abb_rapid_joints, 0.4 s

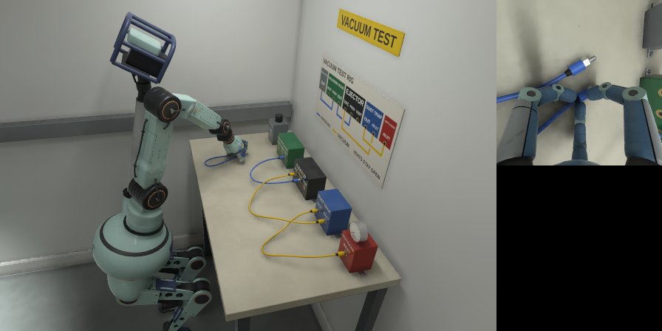R joints -32 -4 124 -24 16 81, 425 248 6, 48 28 -83, 80 -54 27, 15, tips 0 -13 132, 17 10 133, -12 8 133. Torso joints 58. Base. Camera 75 -1176 911, 22 81 -55, 97 -25 2
MoveAbsJ [-32.4,-4.1,123.7,-24.1,16.3,80.7], vmax, fine, tool0;
g_MoveTo 15.3;
Set_thumb [0.0,-13.3,132.3];
Set_index [16.8,10.1,132.8];
Set_middle [-11.5,8.2,132.7];
Set_torso [58.4];
Set_base [0.0,0.0,0.0];

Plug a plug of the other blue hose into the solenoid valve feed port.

MoveAbsJ [-32.4,-3.9,123.7,-24.7,16.2,81.1], vmax, fine, tool0;
g_MoveTo 0.0;
Set_thumb [0.0,-10.0,130.4];
Set_index [10.9,6.1,129.8];
Set_middle [-7.3,4.1,129.8];
Set_base [0.2,0.0,0.0];
